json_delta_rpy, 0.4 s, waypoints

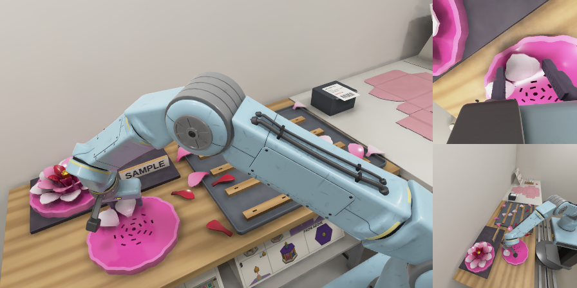R 599 416 44, 29 -5 -95, -33 -94 -5, 57. Base. Camera -27 386 615, 74 -32 -59, -45 -89 -8

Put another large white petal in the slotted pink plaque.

{"arm": {"position": {"x": -0.7, "y": 1.8, "z": 7.4}, "rotation": {"roll": 0.0, "pitch": 0.1, "yaw": 0.0}}, "base": {"forward": 0.0, "left": 0.2, "turn_left": 0.0}}
